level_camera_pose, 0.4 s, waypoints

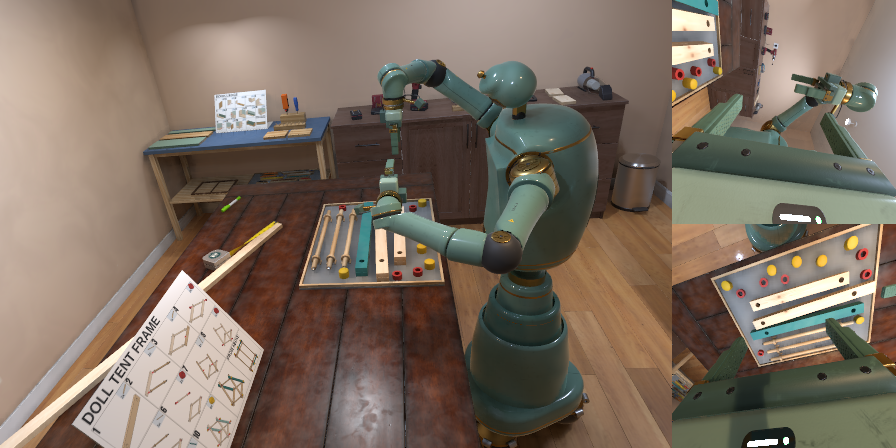R 139 491 1401, 0 100 0, -17 0 -99, 110. L 101 533 1202, 17 -1 99, -1 -100 -1, 110. Base. Camera 825, -6 48 88, 99 12 0
R535623600500600500483500401110 L525633550517499599499400499110 B500500500

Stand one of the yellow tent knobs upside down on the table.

B494511508
